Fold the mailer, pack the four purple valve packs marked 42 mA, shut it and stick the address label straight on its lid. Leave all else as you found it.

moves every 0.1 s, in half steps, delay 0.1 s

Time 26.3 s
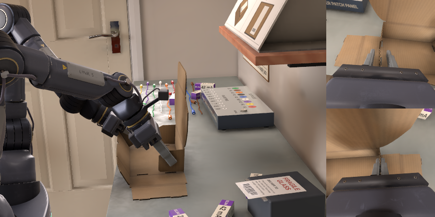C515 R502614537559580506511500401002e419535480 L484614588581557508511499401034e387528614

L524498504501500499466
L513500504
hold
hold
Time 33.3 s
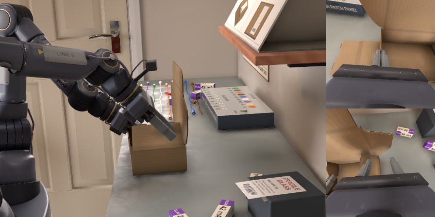C515 R502596537567574507511500401056e409532480 L488614589581558509511500401003e388528611

R493556519
R495558509
R497554497
R498552487
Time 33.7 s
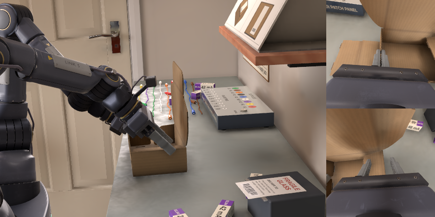C515 R501607540567574507511500401056e414532483 L488613589581557509511500401003e389528611

R501540479
R499530475
R501514470
R501500470
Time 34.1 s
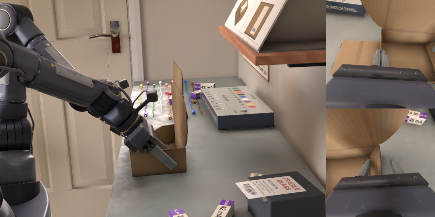C515 R502613536567574508511500401057e414532482 L488613589581557509511500401003e389528611

R502486469
R503480467499502501473
R505488480
R504500498499504499460
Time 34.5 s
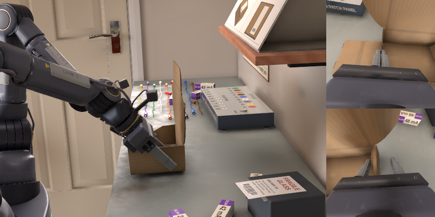C515 R501611533566575510513502401051e411532480 L489613587582557508512498401003e389528610

R503512511497504497463
R503520514
R504522504
R504516498494504500490
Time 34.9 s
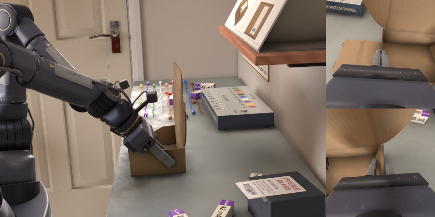C515 R501614538566574510512503401021e415532482 L489614588581557510512500401003e389528610

R501514493493502499490
R503514491493502499490
R503516491
R501520493
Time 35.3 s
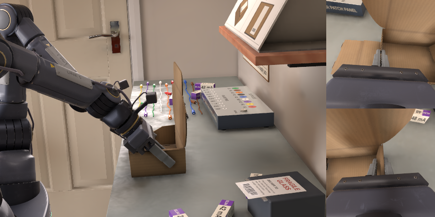C515 R501614538567574510512503401019e415532483 L489614588582557509511500401003e389528610

R501528493
R501534493
R501544493
R501552493
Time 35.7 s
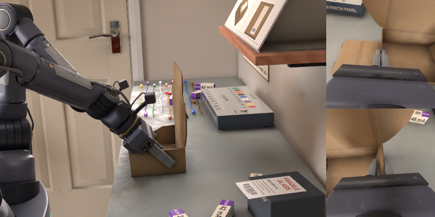C515 R501614538569572510512502401019e415532483 L488613588582557510512500401003e390528610

R503554491
R501500501500500500500 L501500501500500500500
hold
R503502503
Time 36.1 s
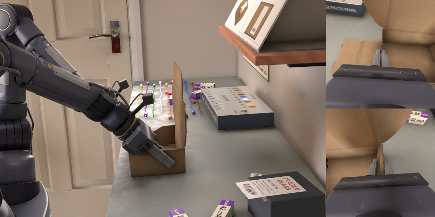C515 R501613538570571511512503401017e414532483 L489613588582557509511500401003e389528610

R499504501497500500491
hold
R499502501497500500511
hold
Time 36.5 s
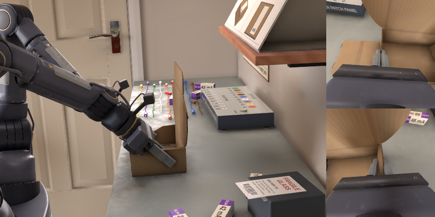C515 R502613538570571511512503401015e414532483 L489613588582557509511500401003e389528610

hold
hold
R498500496497500503500
R500504489493502507500
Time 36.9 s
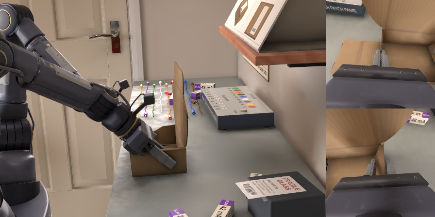C515 R501614538569571510512502401028e415532483 L489613588582557509511500401003e389528610

R501506484492502509500
R500500483
R498492482499502501496
R502486480
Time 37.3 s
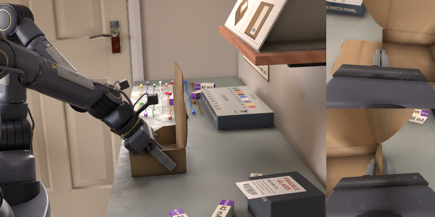C515 R501614536566574508512500401029e415532482 L489613588582557509512499401003e389528610

R502486483497502500485
R503492491
R503498497 L496502510
R501504501499502499500
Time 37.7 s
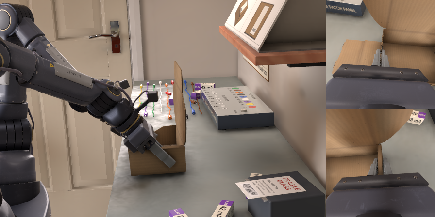C515 R501613536566575507512499401015e414532482 L489613587582557509512499401003e390528610

R502506504
R500510506
R500510506
R499510501
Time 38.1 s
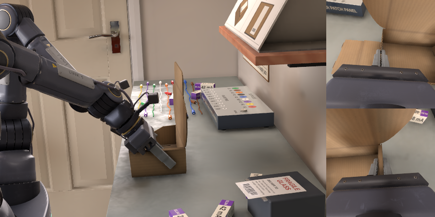C515 R502614537566575507511499401015e416532483 L489613588582557510512500401003e390528610

R499510501
hold
hold
hold
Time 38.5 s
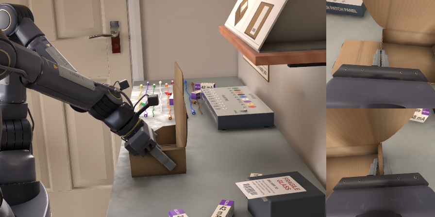C515 R502616537566575507511499401014e416532484 L489613588582557510512500401003e389528610

R499502499499500499493
R499502499499500499493
R499502499500500500493
hold
hold
